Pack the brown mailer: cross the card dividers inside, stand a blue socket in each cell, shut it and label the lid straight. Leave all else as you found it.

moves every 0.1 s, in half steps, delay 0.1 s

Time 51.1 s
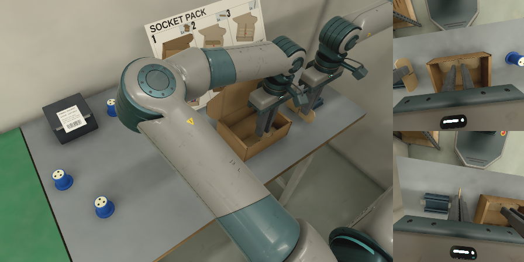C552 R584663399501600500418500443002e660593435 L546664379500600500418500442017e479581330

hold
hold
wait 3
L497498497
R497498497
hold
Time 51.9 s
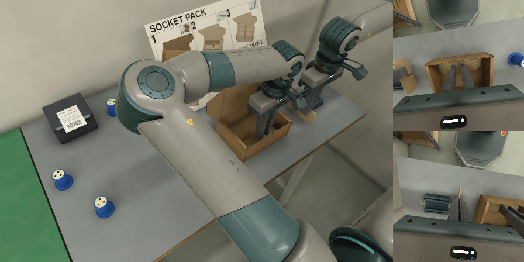C552 R584663399500600500418500443002e660593435 L546666379500600500418500442017e479582331

hold
hold
hold
R501508497 L499516496
R501516496 L499532496e499514509
R501522496 L499540496
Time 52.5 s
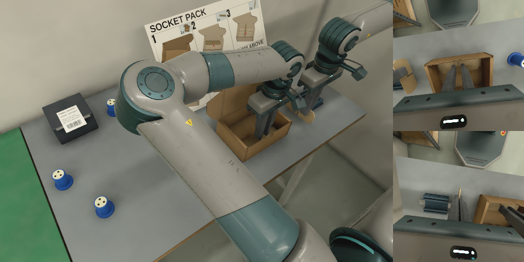C552 R583664399500600500418500443002e660593435 L546667379500600500418500442017e479582331

R499520496 L499534498
R499514498 L501526497
R499508498500500500522 L501518496
L499512498
L499504498
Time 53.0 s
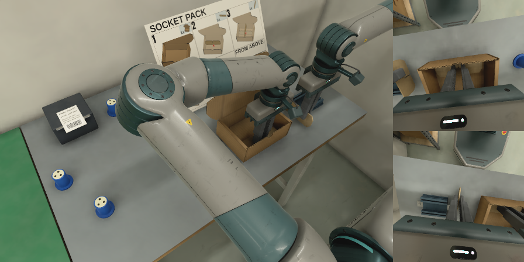C552 R583667399501600500418500443022e659595436 L546673379500600500418500442017e478585332

hold
R499494498
R499474498 L494502506
R499448498e507470489 L487502513
R499414498e509452482 L482502521
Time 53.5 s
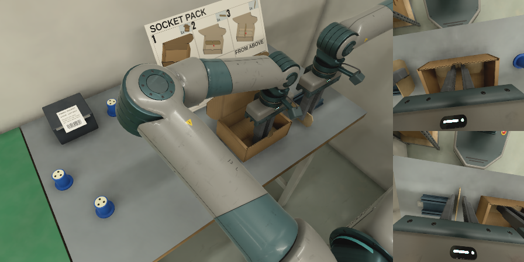C552 R583666399500600500418500443024e659595436 L546673379500600500418500442017e478585332

R499390498500504500500e511440477 L480502523
R498392501500516500500 L480502523
R499412503500532500500 L484502520
R499442504500542500500 L488502515
R500466506500548500539 L494500508
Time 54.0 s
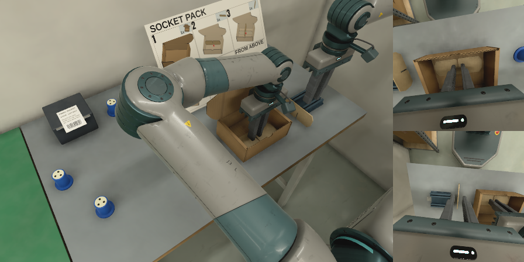C552 R583648399500600500413500451024e661585432 L543673383500600500418500442017e478586333

R498482507500550500500 L498482501
R496490506500550500500e501482491 L503456495
R493492504502552499500 L506418492
R490494501502550499500 L508388487
R482496496502550499500 L504370480503500497500e504436456
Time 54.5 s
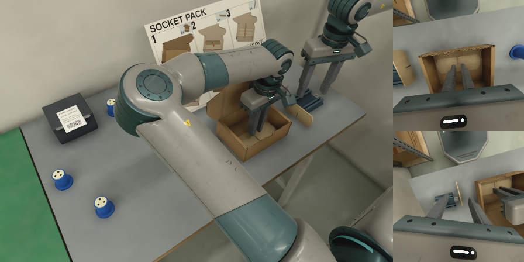C552 R582645401500600500402500483063e662580430 L542666384500600500418500442017e478584331

R469498489500550500500 L497366472504500494500
R458502482500550500500 L480376458511500484500
R451502479500552500500e448472488 L462390443516500473500
R446502476500552500500 L447406431524500465500
R443502475500550500500 L439418425527500461514
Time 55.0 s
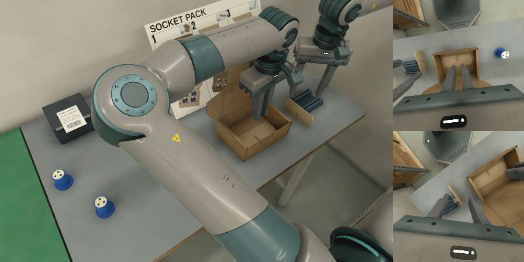C552 R576645399500600500401501517063e656576428 L540643378509599506419511443017e474574318

R445504474500550500500 L437424424529500461500
R446504476501550502500 L440428427527500461500
R448504477501550502500 L447436436522500465500
R446504478501550502500 L457446447520502470500
R446504478500550500500e440474478 L468460462514502478500e472538415
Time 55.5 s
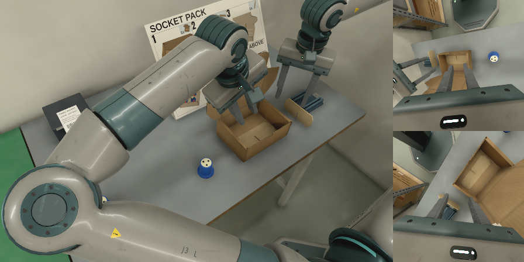C552 R565646395500600500413500549063e645571425 L528629364533591524426541447031e455585286

R447506480500550500500 L480472473510500486500e485524442
R448508477501550502500 L491484484
R451514479501550502500
R458528482501542502500
R468542487500532500500
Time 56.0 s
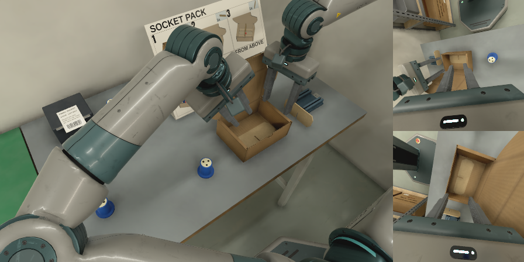C552 R554648391500600500434500575063e634566421 L524624359541587529429550450031e451590273

R482546491
R492540494
R499524496501504502500
hold
hold
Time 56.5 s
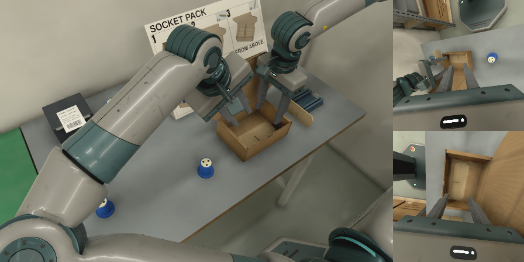C552 R551655389501600500443501582063e627568420 L524624360541587529429550450031e451590273

R504500499
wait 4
R504498501 L505498503
R505498503
hold
hold
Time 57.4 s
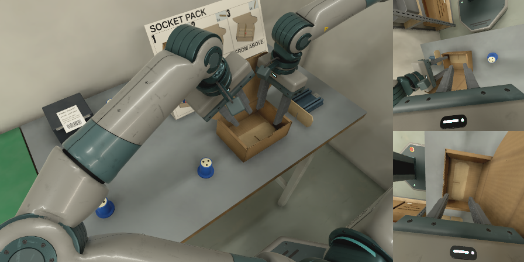C552 R551655389500600500443500582063e628568420 L524624360541587529429550450031e451590274

L504498499
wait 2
R503520497
R503544497e485516507
R505574496e477530512
R503590497e473538515
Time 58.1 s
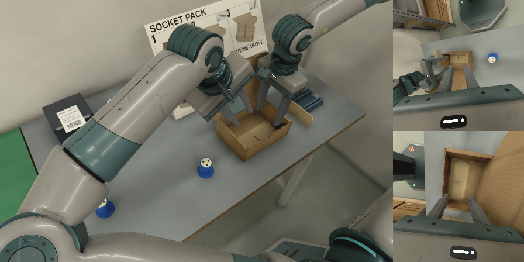C552 R551658389500600500443500582063e627569421 L525624360541587529429550450031e451590274

R504582499
R503564497
R502540499
R504526499
R502516499
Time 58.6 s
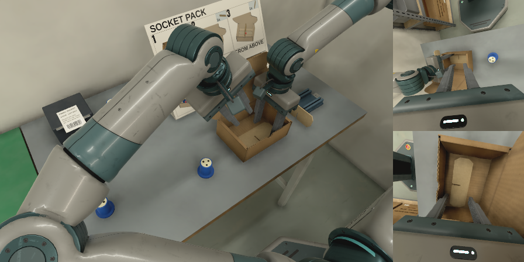C552 R551671389500600500443500582063e623575423 L524624360541587529429550450031e451590274

R502508499
hold
R502502499500500500477
hold
hold
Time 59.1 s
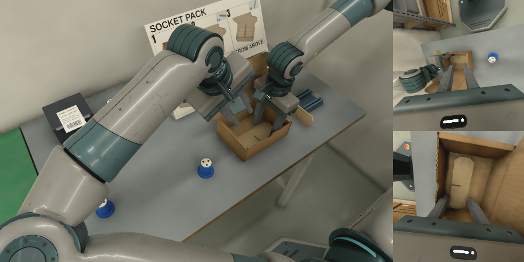C552 R551674389500600500443500582051e623576424 L525624360541587529429550450031e451590274

hold
R502496499
R502484499
R502458499
R502424499
R505400496496506501500e533458485
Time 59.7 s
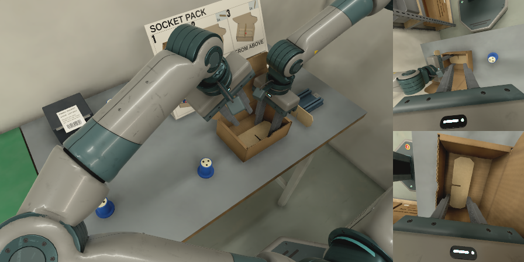C552 R551671389500600500443500582051e623575423 L524624360541587529429550450031e451590274

R507390489488514502500e542462488
R508398485480526503500
R508418478472532505500
R509440476470538504500
R511456475468540506500
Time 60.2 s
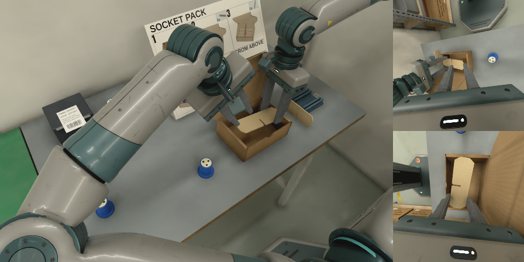C552 R552652387498599490454508588051e631568422 L524624360541587529429550450031e451590274

R510464473466542505500
R508468474466542507500
R508470474466542507500
R507474477466540507500e554520518
R507474477466540505500
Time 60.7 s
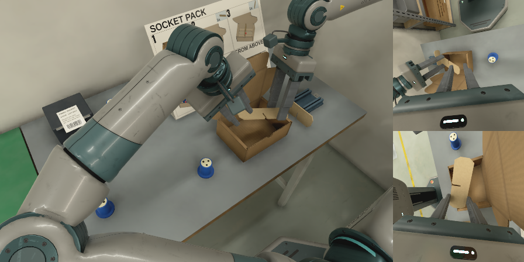C552 R553646382488595471479527594051e642571425 L525624360541587529429550450031e451590274

R507476477466540505500
R507474477466542505500
R507474477466542507500
R507474477466542507500
R505474477466542507500
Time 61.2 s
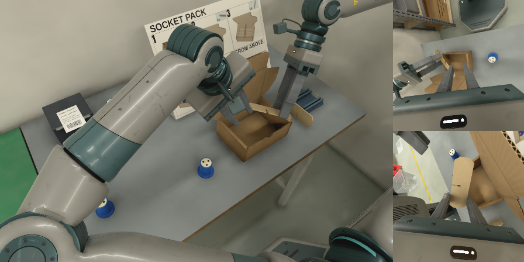C552 R554641378474586455503547588051e653575428 L525624360541587529429550450031e451590274

R506474479466542507500
R504472480466540507500
R504472482466540507500
R504472482466540505500e563516498
R504472482466542505500 L510494505
